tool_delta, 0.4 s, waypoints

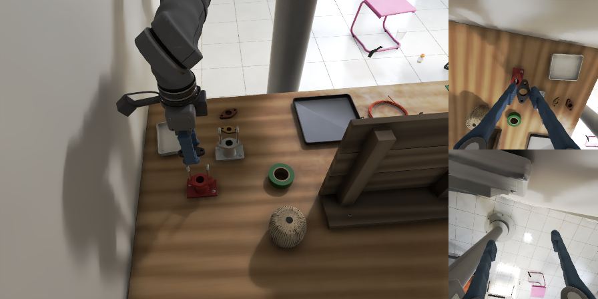R -208 328 1375, 0 100 0, -47 0 88, 124. L -91 518 382, 0 100 0, -7 0 100, 31. Camera 655, -3 81 59, 100 4 0

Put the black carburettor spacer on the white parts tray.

L554633558499499500491
